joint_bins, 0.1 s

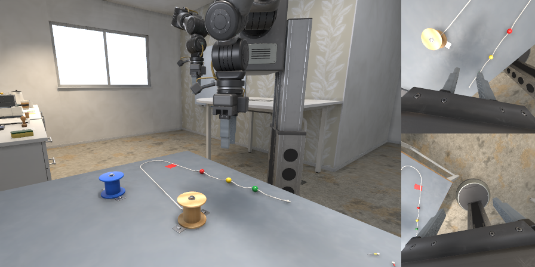R joints 109 -8 -104 126 -65 6 -138, 316 10 1078, 0 0 -100, 0 -100 0, 110. L joints 1 110 -63 136 -28 -21 93, 160 522 961, 0 0 -100, -29 -96 0, 40. Torso joints 854. Camera 161 1060 1098, 13 -97 -21, -99 -13 0

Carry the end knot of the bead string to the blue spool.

128 128 128 128 128 128 128 255 128 125 105 126 151 124 104 92 128
